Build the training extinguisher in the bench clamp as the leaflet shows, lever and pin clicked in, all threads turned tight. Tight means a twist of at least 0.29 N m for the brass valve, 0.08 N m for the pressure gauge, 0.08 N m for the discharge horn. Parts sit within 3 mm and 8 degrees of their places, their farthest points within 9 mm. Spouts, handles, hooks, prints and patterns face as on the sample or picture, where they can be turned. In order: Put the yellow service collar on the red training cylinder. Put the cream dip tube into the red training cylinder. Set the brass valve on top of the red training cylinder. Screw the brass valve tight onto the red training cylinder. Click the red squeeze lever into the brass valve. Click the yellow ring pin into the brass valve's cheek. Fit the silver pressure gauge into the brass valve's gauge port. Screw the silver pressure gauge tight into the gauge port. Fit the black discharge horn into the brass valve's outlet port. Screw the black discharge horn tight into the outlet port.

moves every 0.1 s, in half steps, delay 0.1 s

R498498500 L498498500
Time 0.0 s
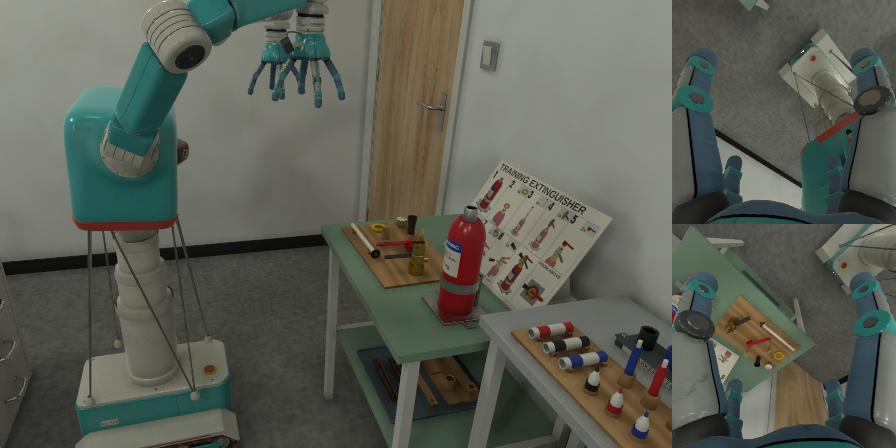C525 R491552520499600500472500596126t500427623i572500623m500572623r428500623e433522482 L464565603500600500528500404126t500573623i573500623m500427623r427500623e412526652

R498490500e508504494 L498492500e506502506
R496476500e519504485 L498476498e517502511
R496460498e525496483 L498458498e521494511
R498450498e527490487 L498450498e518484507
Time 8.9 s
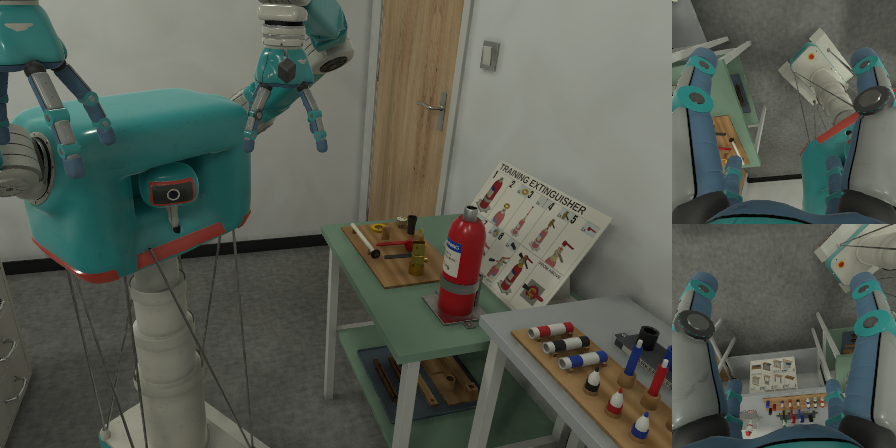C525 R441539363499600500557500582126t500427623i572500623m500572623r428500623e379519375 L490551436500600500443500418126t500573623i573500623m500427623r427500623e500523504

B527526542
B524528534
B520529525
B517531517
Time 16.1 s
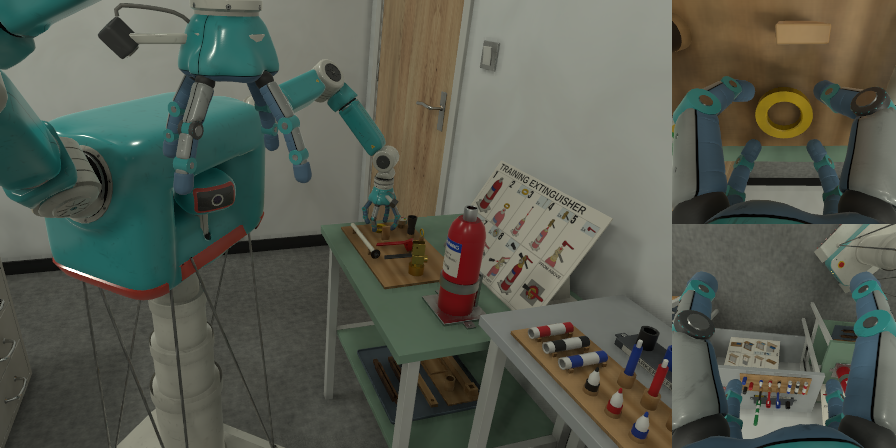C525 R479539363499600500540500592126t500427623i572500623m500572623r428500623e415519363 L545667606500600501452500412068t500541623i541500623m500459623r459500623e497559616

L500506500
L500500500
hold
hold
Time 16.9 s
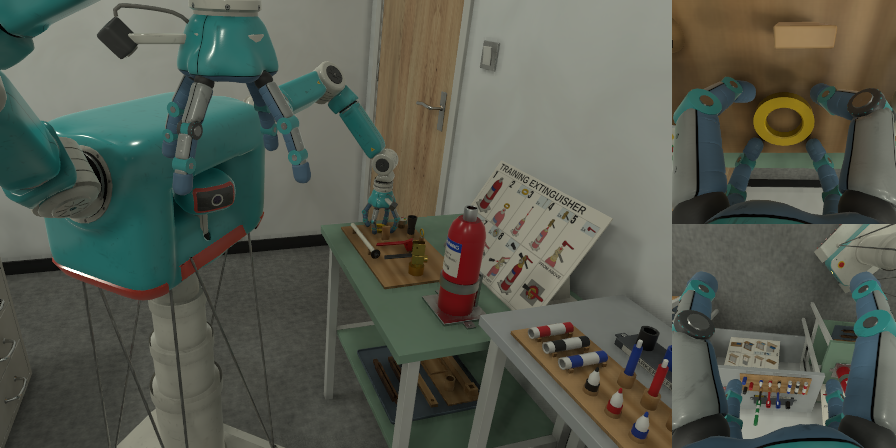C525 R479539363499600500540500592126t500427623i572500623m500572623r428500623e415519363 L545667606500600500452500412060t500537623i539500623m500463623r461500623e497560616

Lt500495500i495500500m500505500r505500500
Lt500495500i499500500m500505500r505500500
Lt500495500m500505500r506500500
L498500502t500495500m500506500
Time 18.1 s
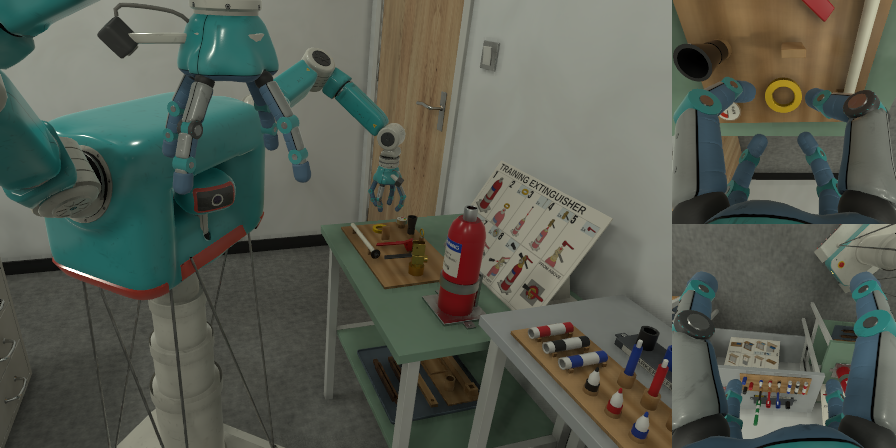C525 R479539363499600500540500592126t500427623i572500623m500572623r428500623e415519363 L548643597500600501450501413051t500533623i540500623m500468624r474500623e490551617

L532448414r505500500
L534450412500504500500r505500500
L534450410498506500500r505500500
L532450412498506500500r505500500
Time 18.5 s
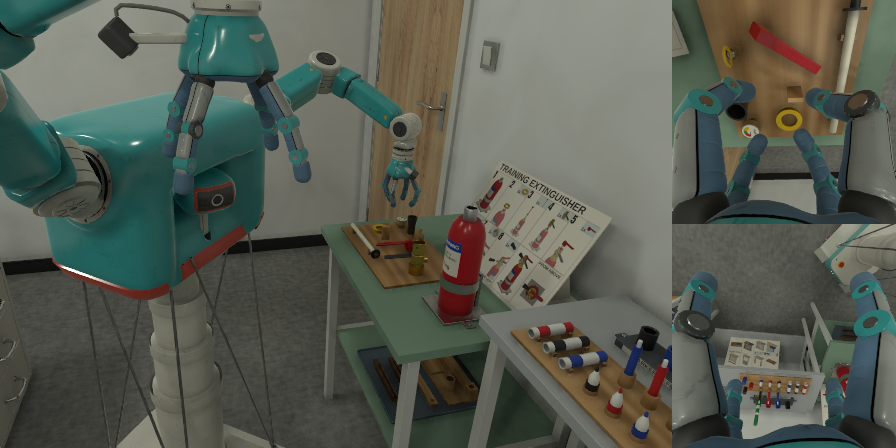C525 R479539363499600500540500592126t500427623i572500623m500572623r428500623e415519363 L555632578500600500447500415051t500533623i540500623m500468624r480500623e497553614

L532448412500504500500r505500500e548502468
L532448412500504500500r506500500e552500461
L534448412500506500500r506500500
L532450412500506500500r506500499
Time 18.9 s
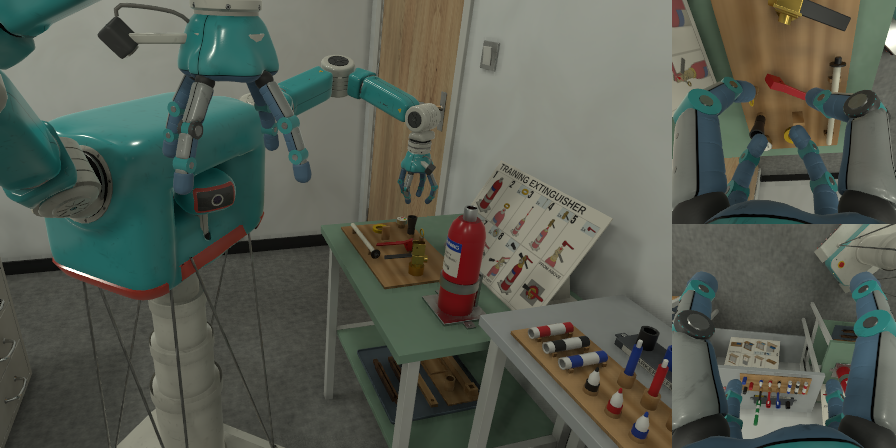C525 R479539363499600500540500592126t500427623i572500623m500572623r428500623e415519363 L562621559500600500443500417051t500533623i540500623m500468624r485500624e509554606

L532450412500504500500r506500499
L532450412500504500500r506500500
L532450412500506500500
L532450412500506498500r505500500
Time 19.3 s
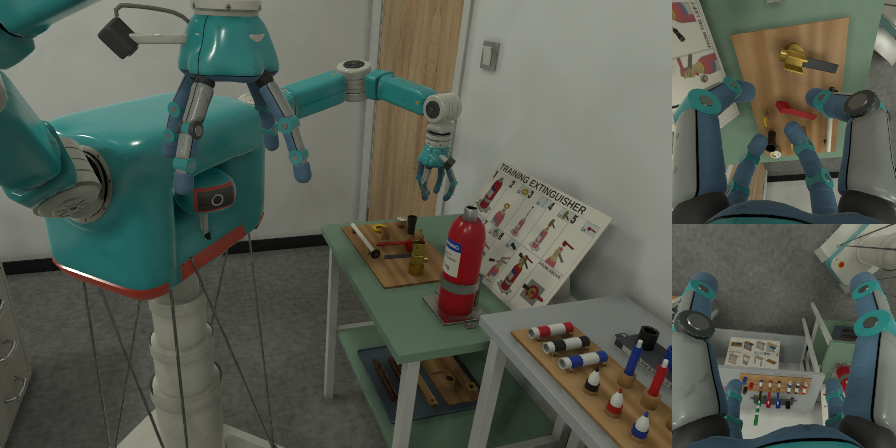C525 R479539363499600500540500592126t500427623i572500623m500572623r428500623e415519363 L569611540500600500440500420051t500533623i540500623m500468624r492500624e520554593

L532450414500506498500r506500499
L532452412t500496499i493500499m500508498r506500496
L532462414498504500500t500498501i497500500m500504500r503500500
L530474420500506500500t500496501i495500500m500505500
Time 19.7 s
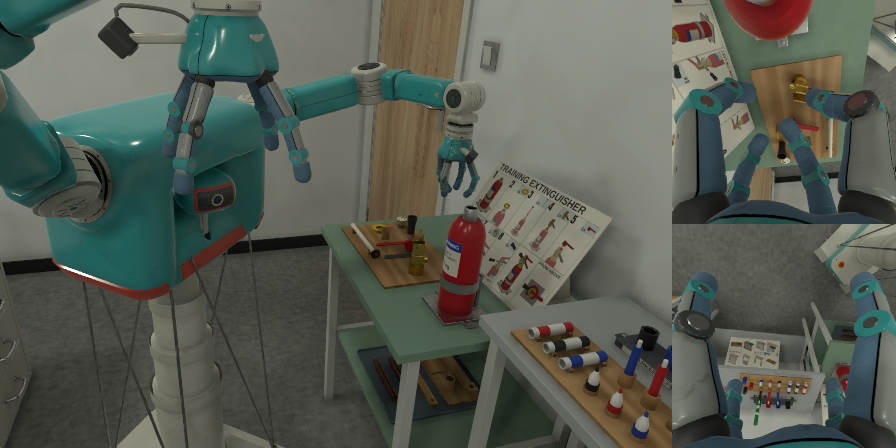C525 R479539363499600500540500592126t500427623i572500623m500572623r428500623e415519363 L576602521500600500438500422045t500531622i536500623m500473623r498500621e529553576

L523486439t500497501i496500501m500504501
L514492459t500495500i496500500m500505500
L505496482t500494500i495500500m500506500
Lt500494500i495500500m500506500
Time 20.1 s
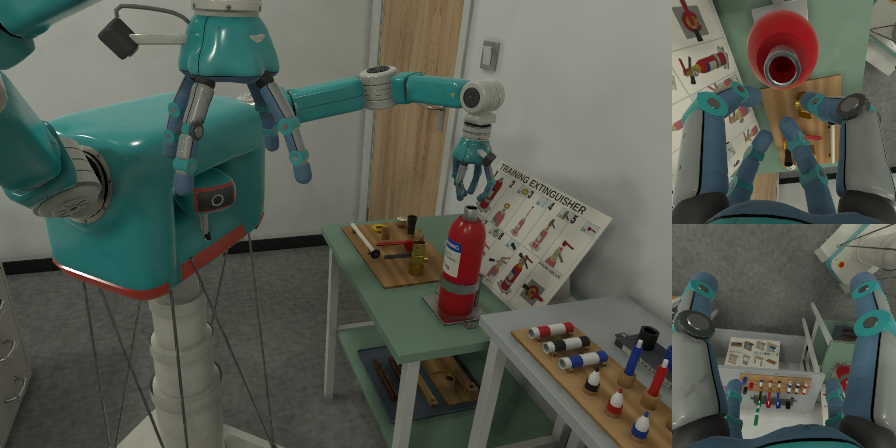C525 R479539363499600500540500592126t500427623i572500623m500572623r428500623e415519363 L580600511500600501436500423036t500526623i533500623m500477623r497500623e532553565

L498498500t500494500i495500500m500506500
Lt500494500i495500500m500506500
Lt500494500i495500500m500506500
Lt500494500i495500500m500506500
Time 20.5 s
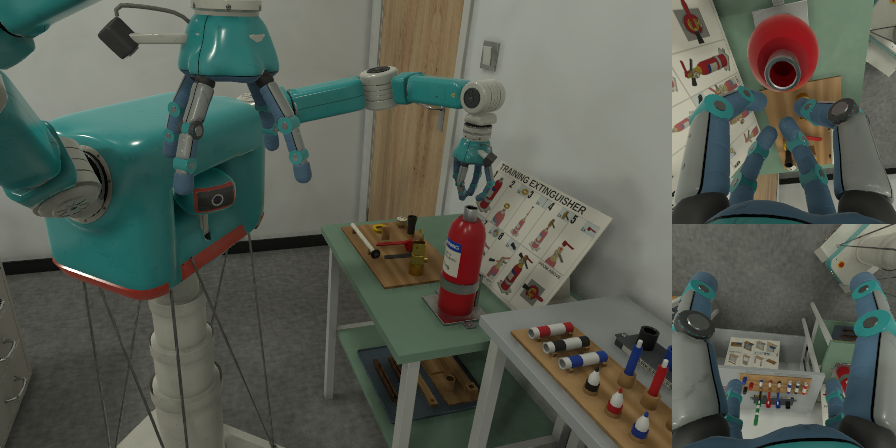C525 R479539363499600500540500592126t500427623i572500623m500572623r428500623e415519363 L580600511500600501436500423022t500519623i527500623m500484624r497500623e532553565

Lt500494500i495500500m500506500
Lt500494500i495500500m500506500
Lt500494500i495500500m500506500
Lt500494500i495500500m500507499
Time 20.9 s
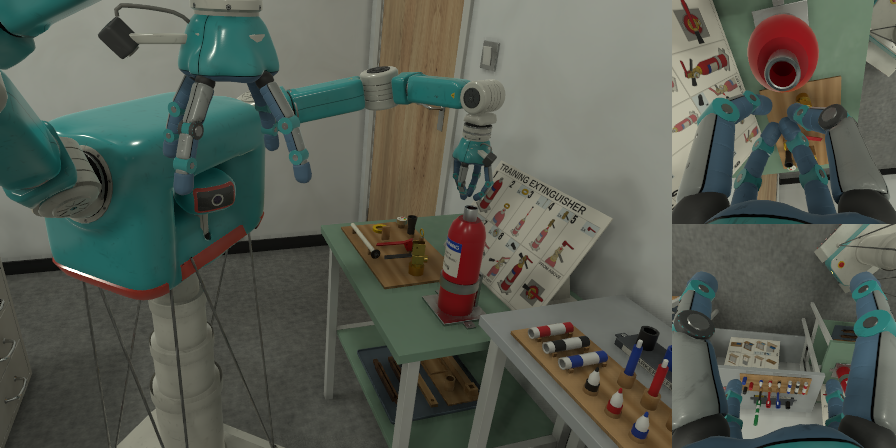C525 R479539363499600500540500592126t500427623i572500623m500572623r428500623e415519363 L580600511500600500436500423009t500512624i521500623m500489624r497500623e532553565

Lt500494500i495500500m500508499
Lt500495499i493500500m500506499r499500500
L498488502t500509499i499500500m500491498r485500500
L498472504t500518498i510500499m500482497r477500499
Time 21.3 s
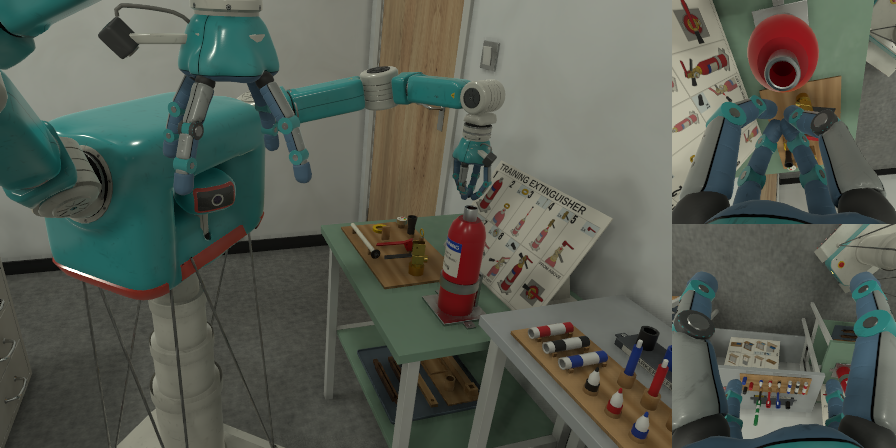C525 R479539363499600500540500592126t500427623i572500623m500572623r428500623e415519363 L580599511500600500436500423007t500510625i516500623m500490625r494500624e532553565

L489468527t500524499i520500500m500475498r470500500
L477478557500498500500t500524500i523500500m500474500r472500500
L468490586498496500500t500516500
L463502598498496500500e459492596
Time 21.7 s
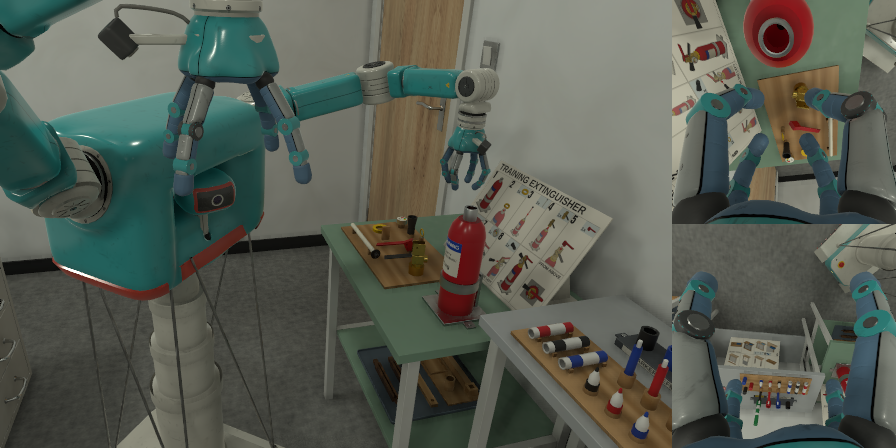C525 R479539363499600500540500592126t500427623i572500623m500572623r428500623e415519363 L576595522500600500437500422060t500538624i537500623m500464624r464500624e528551576

L461516600500494500500e453492592
L461532598
L465548592500496502500
L468558586500494500500
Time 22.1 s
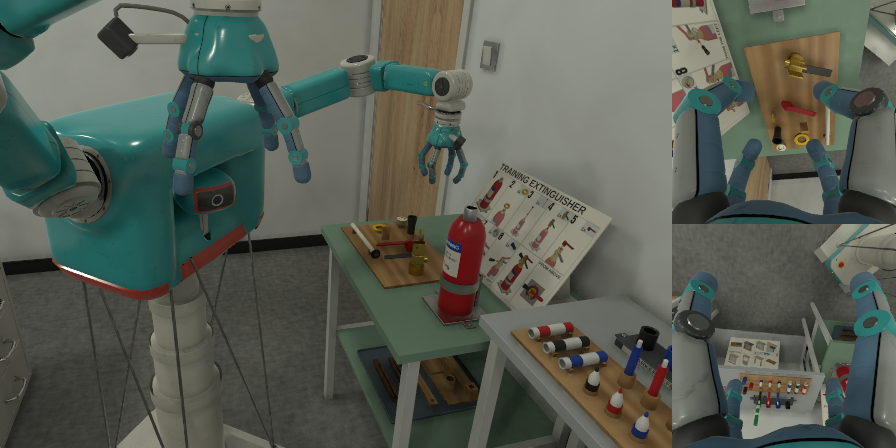C525 R479539363499600500540500592126t500427623i572500623m500572623r428500623e415519363 L569602543500600500440500420067t500541623i540500623m500460623r460500623e518551595

L468564582500494500500
L468564582500496500500
L468564584500496500500
L468566582500494500500
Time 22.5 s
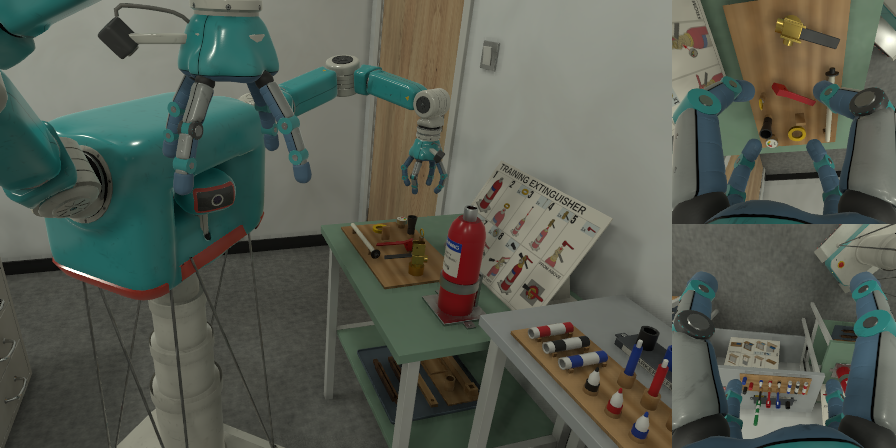C525 R479539363499600500540500592126t500427623i572500623m500572623r428500623e415519363 L562617560500600500443500418067t500541623i541500623m500460623r460500623e507553607

L468566582500494500500
L468566582500496500500
L470564582500496500500
L470564582500494500500
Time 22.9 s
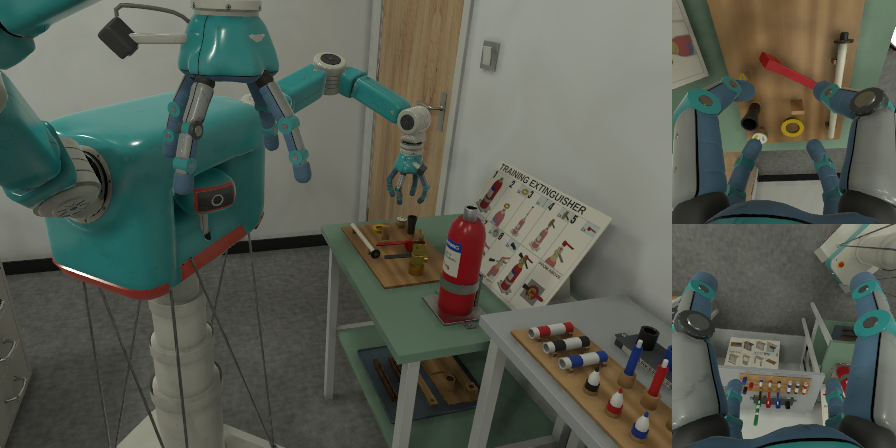C525 R479539363499600500540500592126t500427623i572500623m500572623r428500623e415519363 L556632578500600500446500416067t500541623i541500623m500460623r460500623e497553614

L468564582500494500500
L468566582500496500500
L470564580500496500500
L472560577500496500500
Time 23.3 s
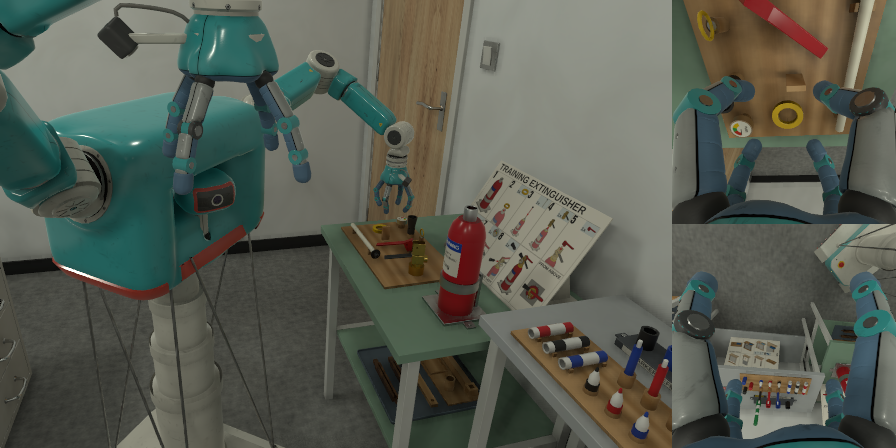C525 R479539363499600500540500592126t500427623i572500623m500572623r428500623e415519363 L550646595500600500450500414067t500541623i541500623m500460623r460500623e492553617

L475548563500496500500
L482534543
L491518524500498500500
hold
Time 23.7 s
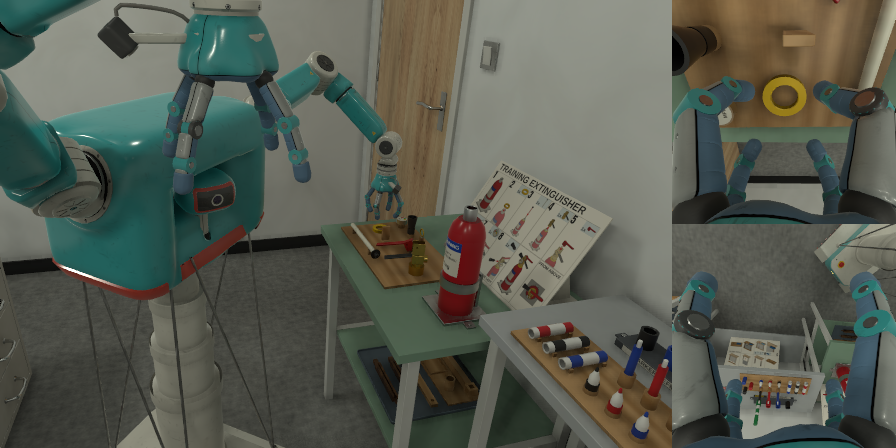C525 R479539363499600500540500592126t500427623i572500623m500572623r428500623e415519363 L546655606500600500452500412067t500541623i541500623m500460623r460500623e492554617

hold
L498498498
L498506498
L500516500
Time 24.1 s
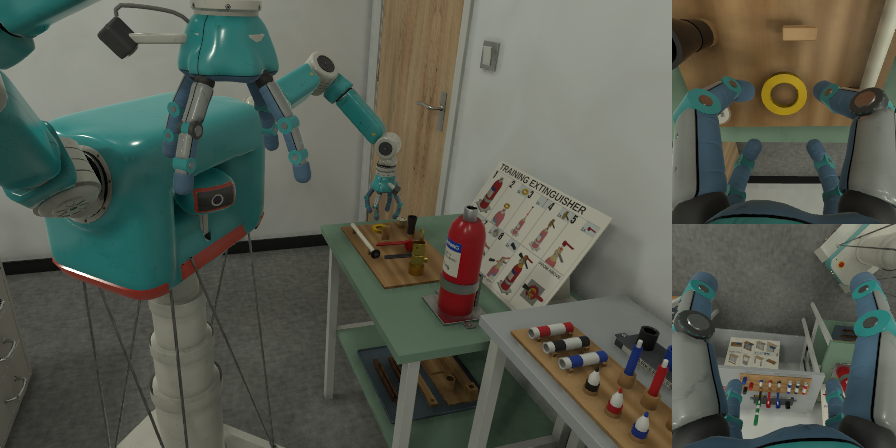C525 R479539363499600500540500592126t500427623i572500623m500572623r428500623e415519363 L546656606500600499452500412067t500541623i541500623m500460623r460500623e492554617

L500532500
L500542498
L500540498
L498530502502500500500
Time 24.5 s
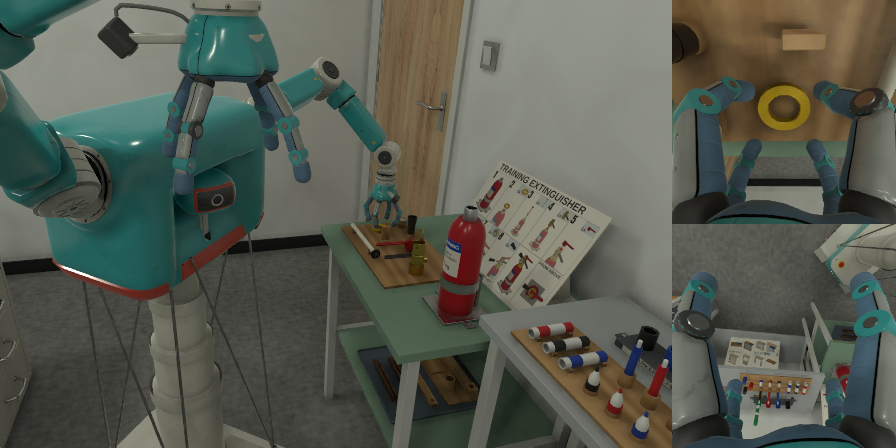C525 R479539363499600500540500592126t500427623i572500623m500572623r428500623e415519363 L546664605500600499452500412067t500541623i541500623m500460623r460500623e496559616

L498520500
L498514500
hold
hold
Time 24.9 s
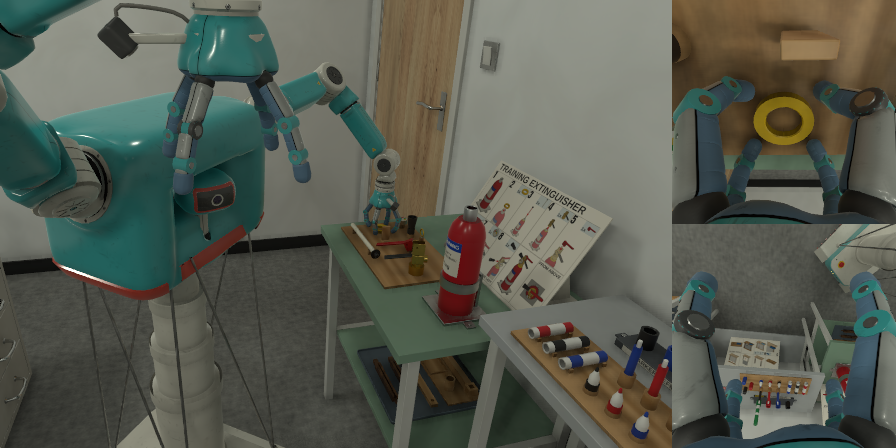C525 R479539363499600500540500592126t500427623i572500623m500572623r428500623e415519363 L546667605500600500452500412067t500541623i540500623m500460623r460500623e497561616

hold
L500498500
Lt500495500i496500500m500505500r504500500
Li495500500r505500500
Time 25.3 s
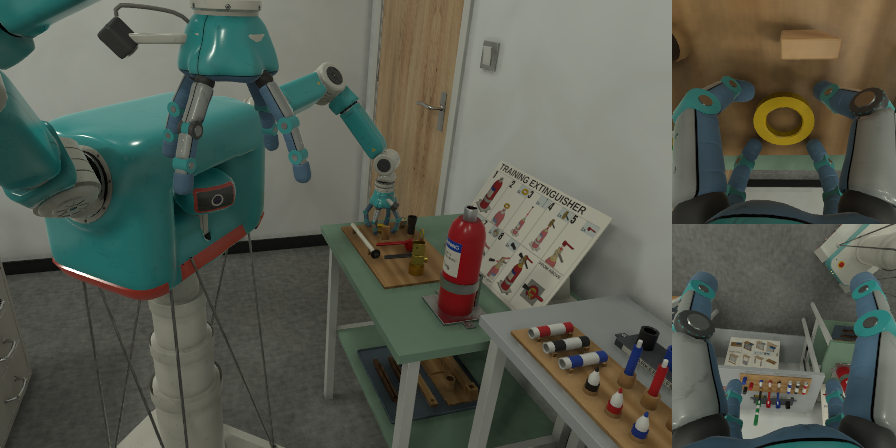C525 R479539363499600500540500592126t500427623i572500623m500572623r428500623e415519363 L546667605500600500452500412066t500540623i540500623m500461624r460500623e497561616

Lt500495500m500505500r505500500
L498498502t500494500i495500500m500506500r505500500
Lt500494500i495500500m500506500r505500500
Lt500494500i495500500m500506500r505500500
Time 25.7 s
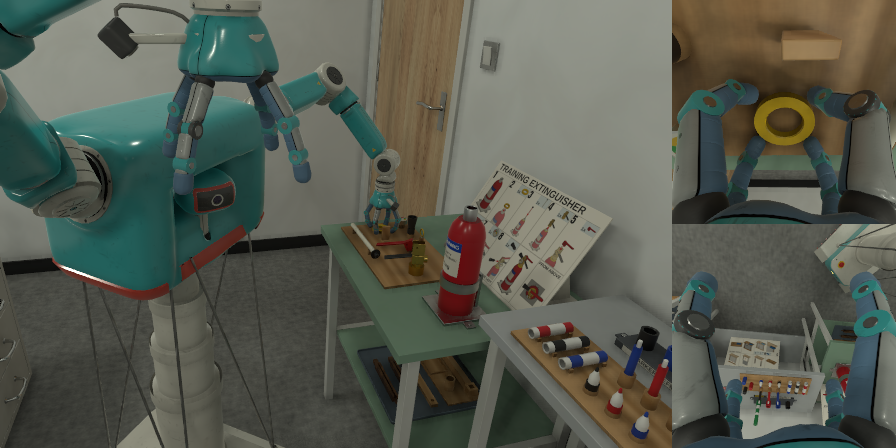C525 R479539363499600500540500592126t500427623i572500623m500572623r428500623e415519363 L546667606500600500452500412052t500532624i536500623m500467624r466500623e497561616

Lt500494500i495500500m500506500r506500500
Lt500499500i495500500m500501500r506500500
Li495500500r506500500
Li495500500m500501499r500500499
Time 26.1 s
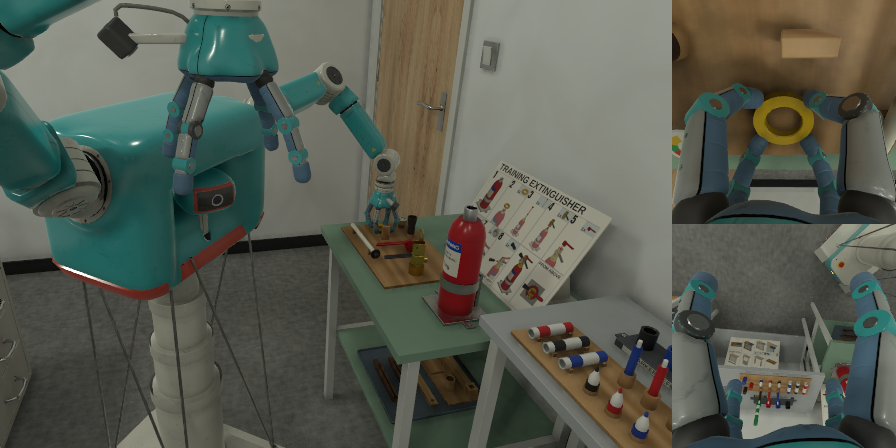C525 R479539363499600500540500592126t500427623i572500623m500572623r428500623e415519363 L546667606500600500452500412048t500531624i531500623m500469624r470500624e497561616

Lt500494498i496500499m500507498r505500498
L500496500t500490497i490500497m500513496r512500496
L500482500t500486495i484500494m500519493r519500493
L500462500t500486495i483500494m500519493r519500493
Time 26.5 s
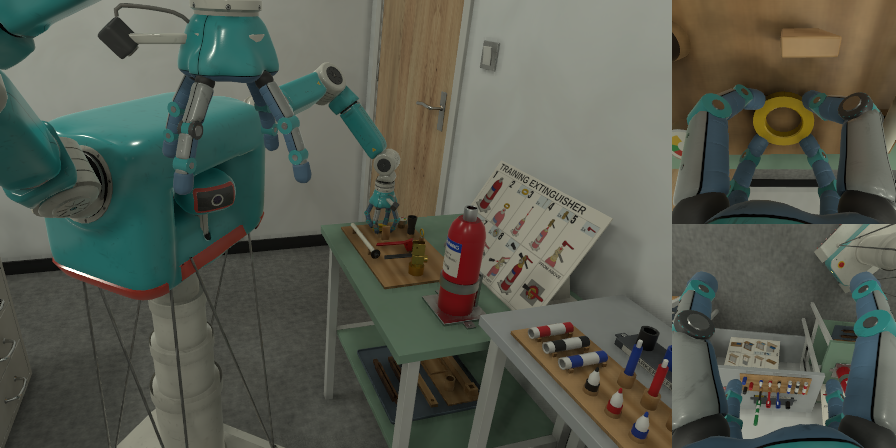C525 R479539363499600500540500592126t500427623i572500623m500572623r428500623e415519363 L546666606500600500452500412046t500529623i530500623m500470623r471500623e497560616

L500434496
L501414488r518500494
L510406469
L519412449500502500500
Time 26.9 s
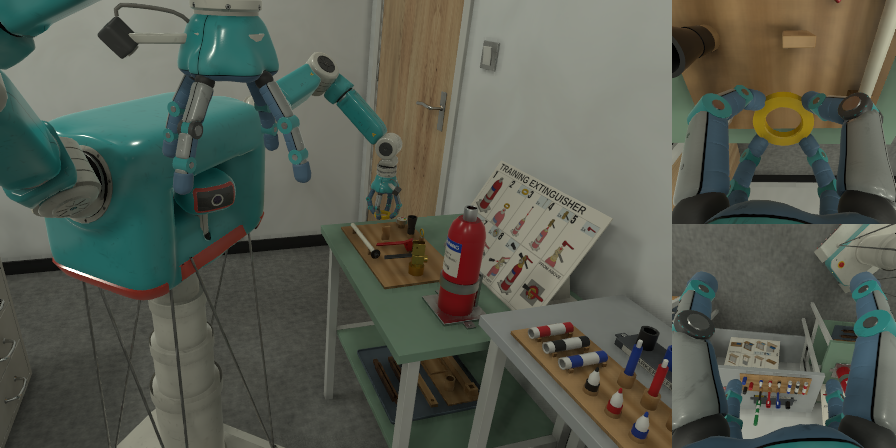C525 R479539363499600500540500592126t500427623i572500623m500572623r428500623e415519363 L547650602500600500452500412045t500529623i530500623m500470623r471500623e491553618

L527426431500504500500
L530438416500506500500
L532444410498506500500
L532446410500504500500
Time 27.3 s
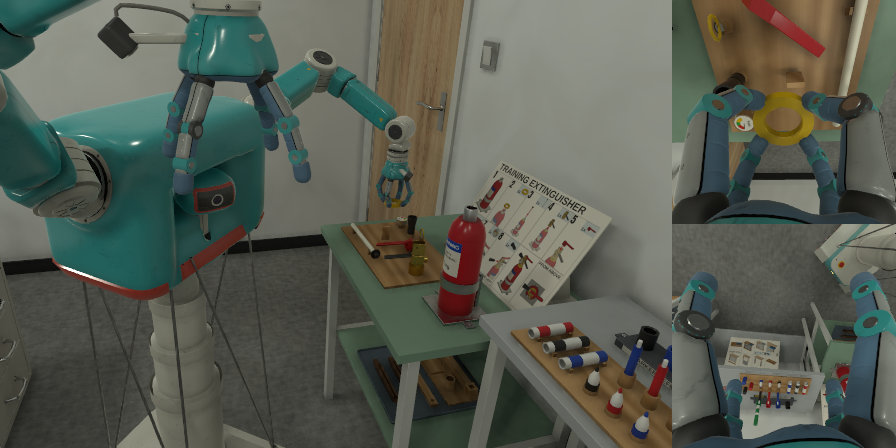C525 R479539363499600500540500592126t500427623i572500623m500572623r428500623e415519363 L553636586500600500448500414045t500529623i530500623m500470623r471500623e494552616

L532446410500504500500e547506474
L532446410500506500500
L532444410
L532446412498504500500
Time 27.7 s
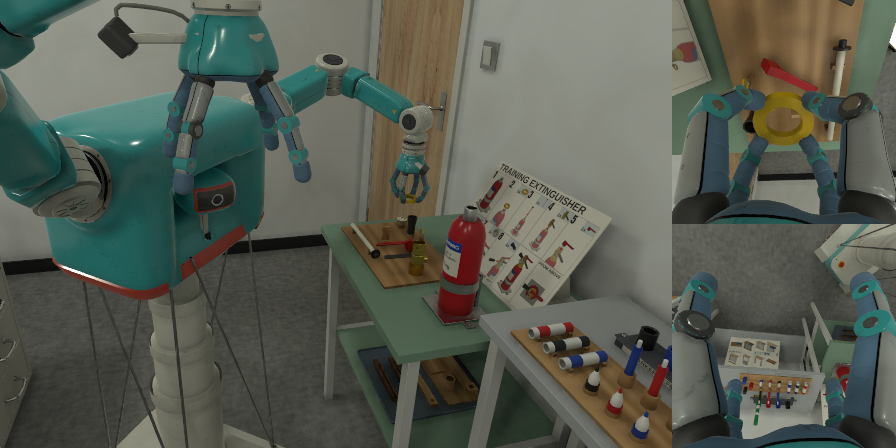C525 R479539363499600500540500592126t500427623i572500623m500572623r428500623e415519363 L560624566500600501445501416045t500529623i530500623m500470623r471500623e504554610

L532446410498506500500
L532446410500506500500
L532446410500504500500
L532446410500504500500
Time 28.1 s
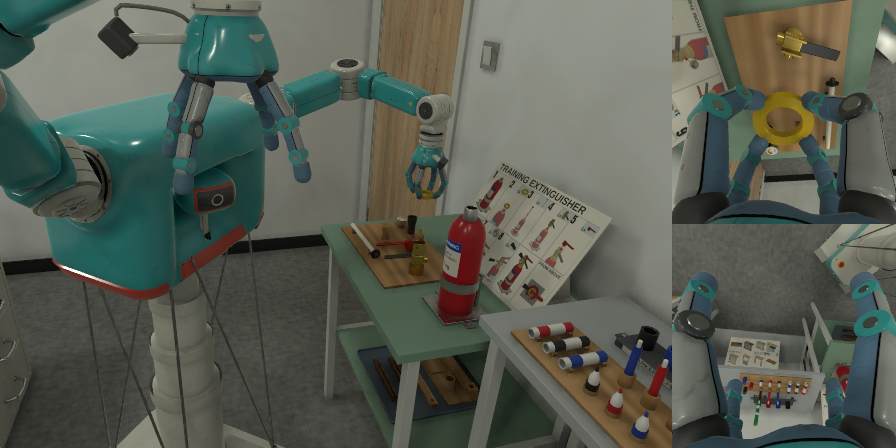C525 R479539363499600500540500592126t500427623i572500623m500572623r428500623e415519363 L567613546500600500442500418045t500529623i530500623m500470623r471500623e516555598

L532446412500506500500e549488430
L532444410
L530444410500504498500
L530448410500506498500
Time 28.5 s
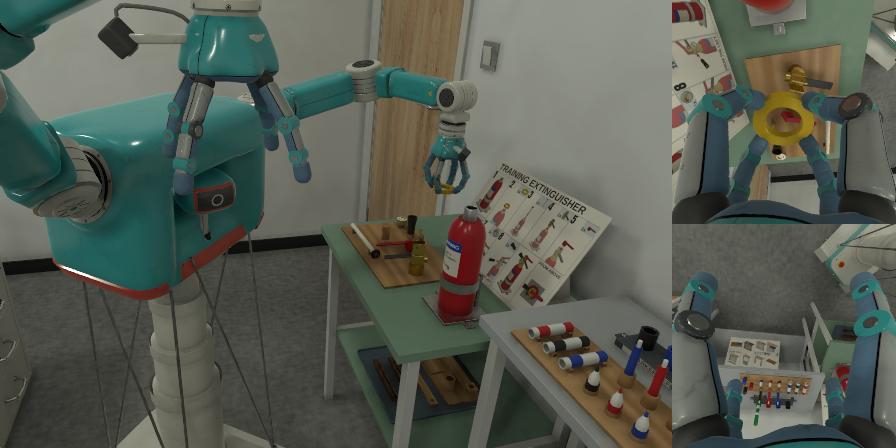C525 R479539363499600500540500592126t500427623i572500623m500572623r428500623e415519363 L574601527500600500439500420045t500529623i530500623m500470623r471500623e526552582

L532458412500506500500
L530472416500504500500
L521484435
L514492457500502498500
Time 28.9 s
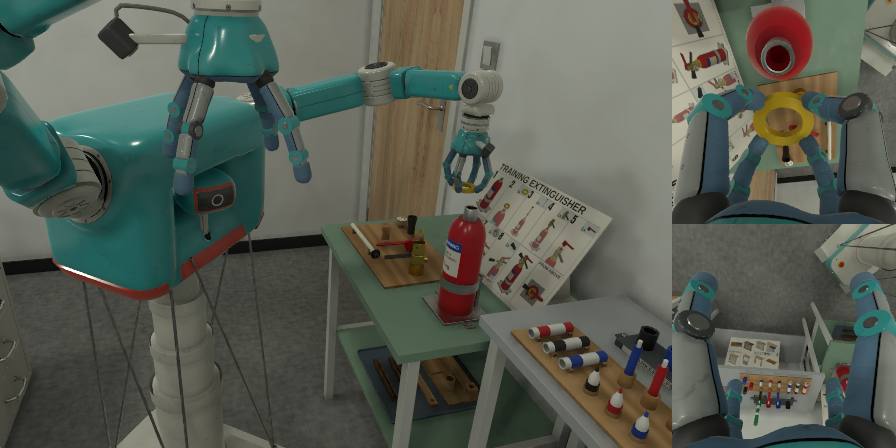C525 R479539363499600500540500592126t500427623i572500623m500572623r428500623e415519363 L580595509500600500437500422045t500529623i530500623m500470623r471500623e532551564

L507496482
hold
L498498500
hold
hold
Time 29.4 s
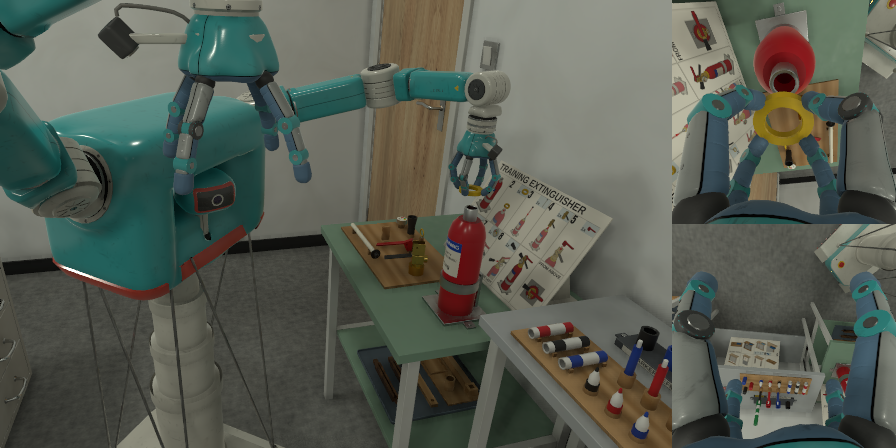C525 R479539363499600500540500592126t500427623i572500623m500572623r428500623e415519363 L581595507500600500436500423045t500529623i530500623m500470623r471500623e532551560

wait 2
L496498504
hold
L498496502
hold
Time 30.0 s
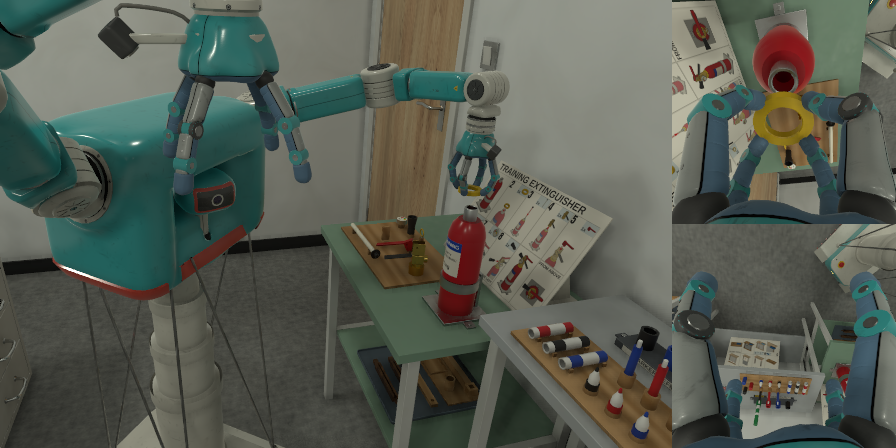C525 R479539363499600500540500592126t500427623i572500623m500572623r428500623e415519363 L581595507500600500436500423045t500529623i530500623m500470623r471500623e532551561

hold
L500504490
L501512482i483499494m499518494
L501522476
L501526476502500502500
